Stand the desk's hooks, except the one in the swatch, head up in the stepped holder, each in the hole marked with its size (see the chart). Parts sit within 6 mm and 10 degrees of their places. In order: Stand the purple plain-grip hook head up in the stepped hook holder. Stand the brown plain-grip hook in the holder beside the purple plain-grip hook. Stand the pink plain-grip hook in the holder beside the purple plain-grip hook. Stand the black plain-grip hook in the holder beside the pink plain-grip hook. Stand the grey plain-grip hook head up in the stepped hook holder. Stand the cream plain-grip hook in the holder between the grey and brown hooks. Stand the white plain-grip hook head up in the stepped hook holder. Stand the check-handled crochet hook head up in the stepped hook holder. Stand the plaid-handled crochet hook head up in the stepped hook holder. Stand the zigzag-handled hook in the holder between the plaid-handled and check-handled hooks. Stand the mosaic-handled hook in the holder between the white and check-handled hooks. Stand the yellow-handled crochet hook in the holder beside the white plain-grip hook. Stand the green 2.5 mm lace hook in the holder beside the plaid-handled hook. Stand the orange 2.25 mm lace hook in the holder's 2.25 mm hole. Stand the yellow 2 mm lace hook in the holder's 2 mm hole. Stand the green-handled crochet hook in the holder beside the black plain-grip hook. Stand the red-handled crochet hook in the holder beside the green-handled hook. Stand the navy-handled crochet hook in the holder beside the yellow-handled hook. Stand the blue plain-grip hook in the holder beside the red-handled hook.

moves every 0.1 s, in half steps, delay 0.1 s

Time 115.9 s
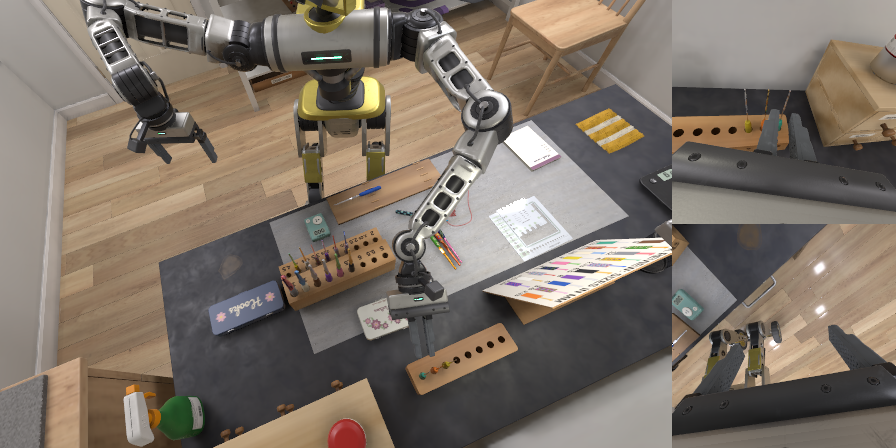C561 R395649385500600500400500507110e359592448 L526676272509548413401500490014e562622373

hold
hold
hold
L504504489500498500500
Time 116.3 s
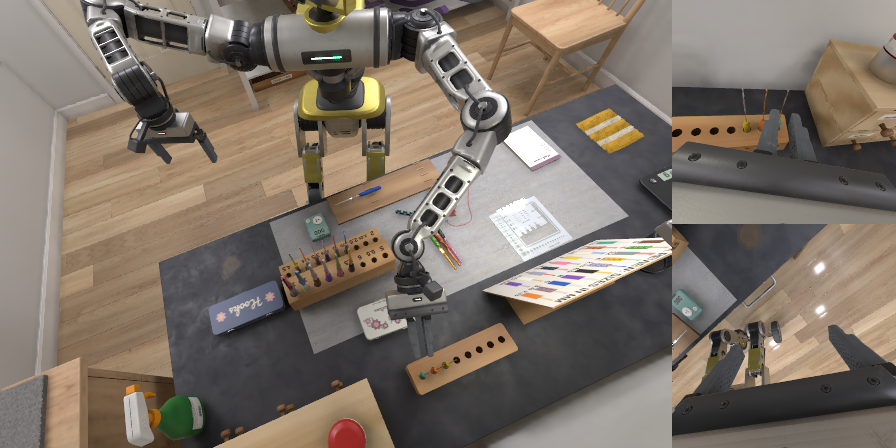C561 R395649385500600500400500507110e359592448 L525676272509548413401500490014e561622372

L505508476498496500500
L504512470
L504514470498498500500
L504514472
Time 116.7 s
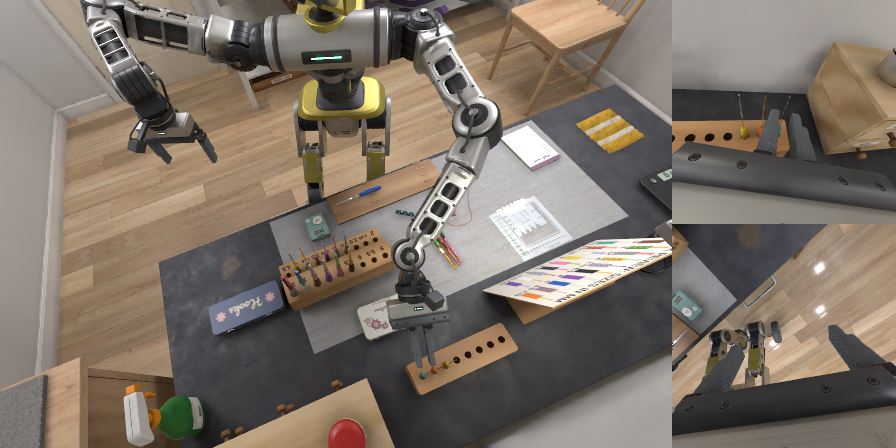C561 R395649385500600500400500507110e359592448 L526678267511547412401500488014e558624372

L502514475
L502506483
L501502496500500500486
hold
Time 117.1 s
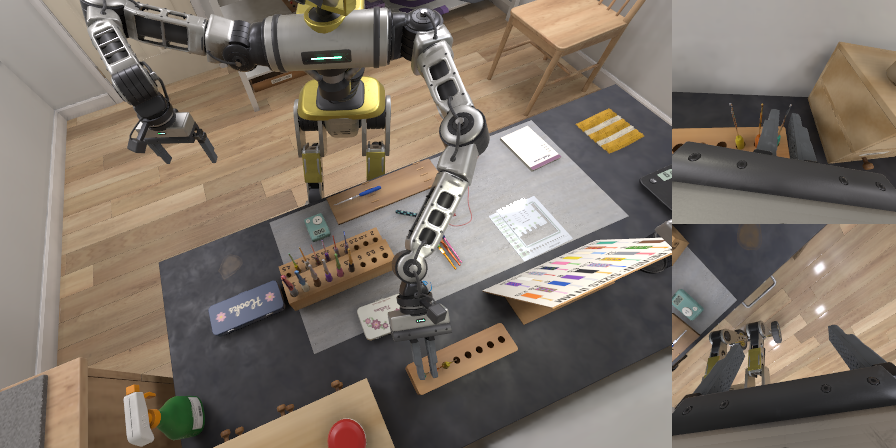C561 R395649385500600500400500507110e359592448 L526680263511547412401500487014e552628371

hold
hold
L500496498
L500480498e502482502
L500460500e505468497
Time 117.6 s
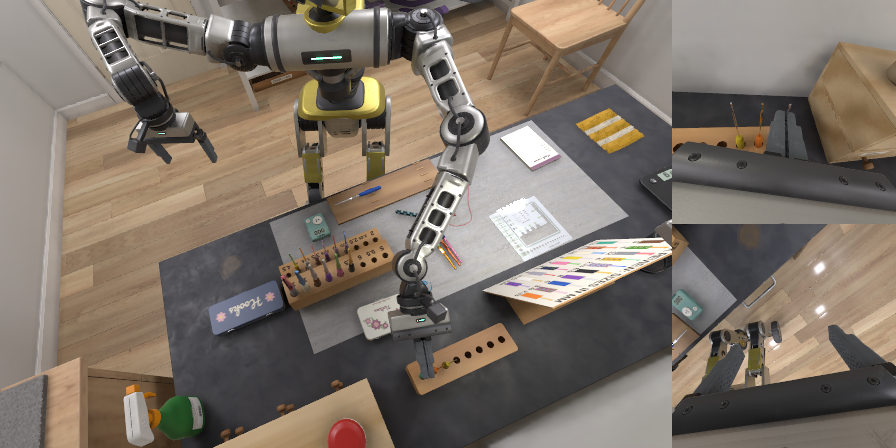C561 R395649385500600500400500507110e359592448 L527680263511547412401500487001e552628371

L502448502
L499446506
L488442527500502500500
L476440557
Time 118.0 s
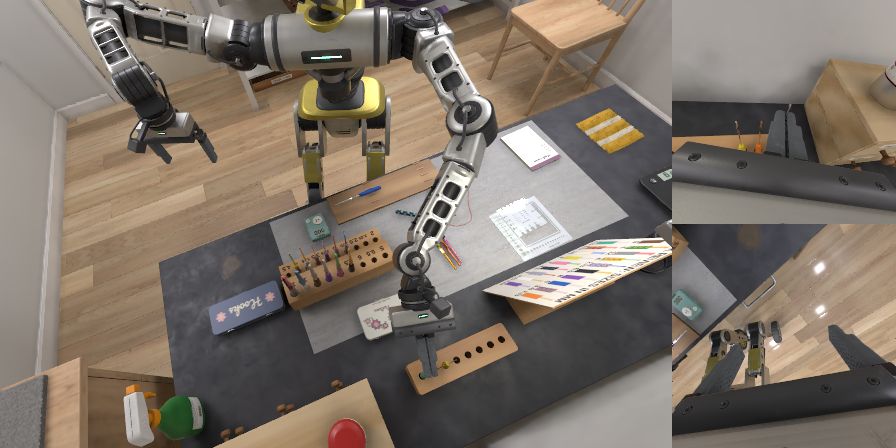C561 R395649385500600500400500507110e359592448 L526670264511547412401500487001e555621371

L465448582500502500500e550446519
L459460598500504500500
L456470604
L457476606500502500500e526474515
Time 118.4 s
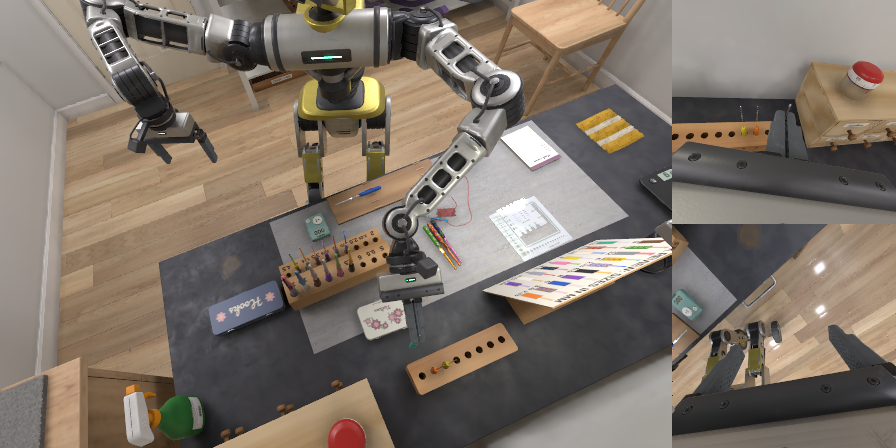C561 R395649385500600500400500507110e359592448 L521660277510547412401500489001e565611374

L455482607500502500500e515474511
L455488609e506478507
L455494609500502500500e498484502
L453498609e491488498
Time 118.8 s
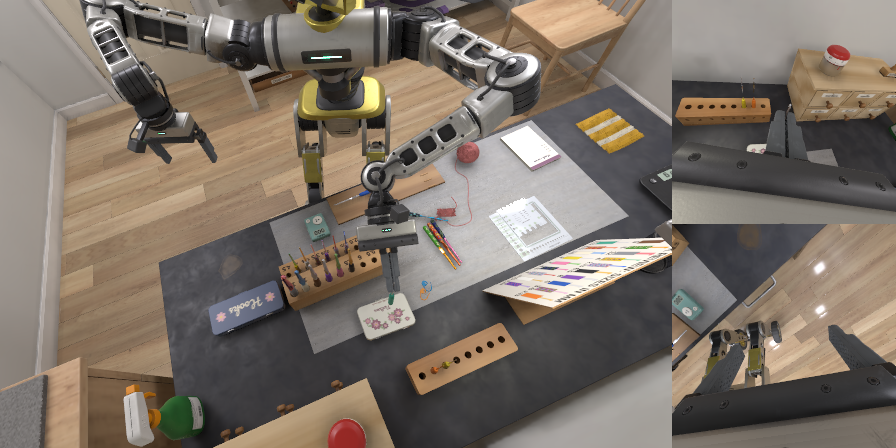C561 R395649385500600500400500507110e359592448 L511655302508546412400500491001e569606377

L453506609502502500500e475496491
L453516609502504500500e466502487
L456532604e459514481
L458548596500502500500e445528476
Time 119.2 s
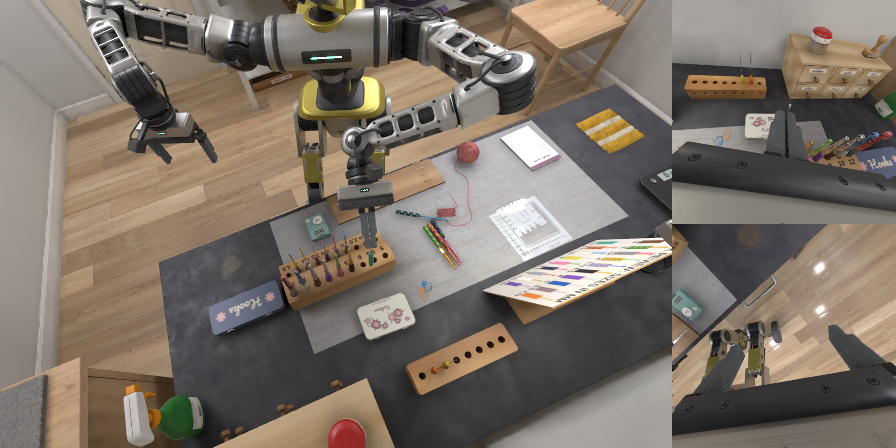C561 R395649385500600500400500507110e359592448 L502655322507547412400500493001e565604376

L467562571500502500500e448538477
L478564546500502500500e459544483
L489542523e477530491
L496516509e489510496
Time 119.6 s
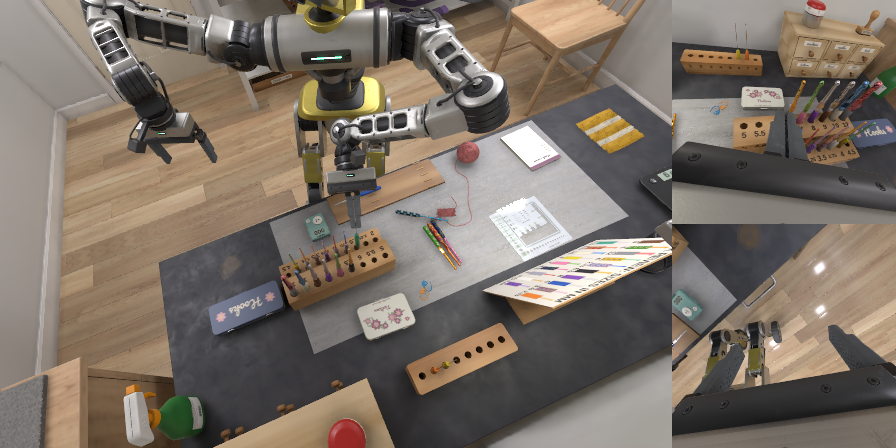C561 R395649385500600500400500507110e359592448 L494667341505547412400500495001e555612371

hold
hold
hold
hold
